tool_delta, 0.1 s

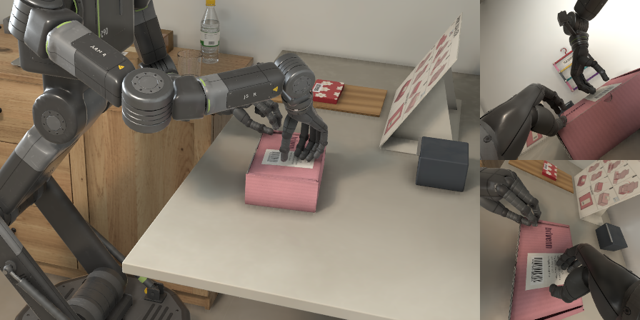R 144 745 1485, -21 97 -9, 66 21 73, 40, tips 15 20 124, 21 75 125, 4 74 125, -13 74 122, -27 77 109. L 102 748 1627, 75 57 -35, -52 82 23, 9, tips 15 -37 123, 24 -62 126, 6 -62 125, -10 -40 66, -21 -39 59. Base. Camera 1680, 2 46 89, 100 -4 0

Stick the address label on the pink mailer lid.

R501499508502501500507t500500500i500500500m499514503r500501500l500500500 L500507505499500500506t500506501i500500500m500500500r500500500l500500499 B500500500
